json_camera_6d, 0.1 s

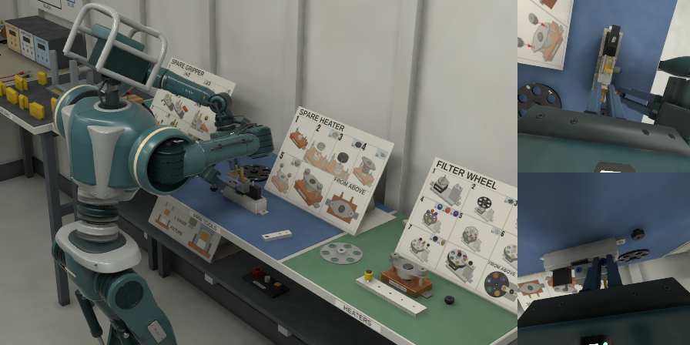R -124 37 2628, 54 45 71, -63 -33 70, 11. L -77 -23 2632, 22 96 16, -76 27 -59, 11. Base. Camera 1193, 1 -91 -42
{"right": {"position": [-0.124, 0.037, 2.628], "rotation": [-0.551, 0.828, -0.103, -0.632, -0.334, 0.699], "gripper": 0.011}, "left": {"position": [-0.077, -0.023, 2.632], "rotation": [0.609, -0.004, -0.793, -0.762, 0.272, -0.587], "gripper": 0.011}, "base": [0.000, 0.000, 0.000]}

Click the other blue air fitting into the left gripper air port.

{"right": {"position": [-0.121, 0.036, 2.630], "rotation": [-0.552, 0.828, -0.103, -0.632, -0.334, 0.699], "gripper": 0.000}, "left": {"position": [-0.077, -0.017, 2.634], "rotation": [0.609, -0.002, -0.793, -0.762, 0.274, -0.586], "gripper": 0.000}, "base": [0.000, 0.000, 0.000]}
